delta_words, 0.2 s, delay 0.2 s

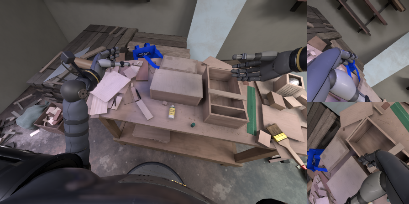R 288 263 345, -83 37 43, 54 72 43, 96, tips 15 -12 123, 21 106 124, 4 106 125, -13 107 122, -28 104 102. L -131 295 428, 86 10 50, 50 -2 -86, 96, tips 15 12 123, 21 -106 124, 4 -106 125, -13 -107 122, -28 -104 102. Camera 1316, 0 82 57, 100 0 0

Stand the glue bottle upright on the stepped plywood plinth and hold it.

R left 47 down 4 near 5 tipnear 1 ccw 11 tipright 2 L right 0
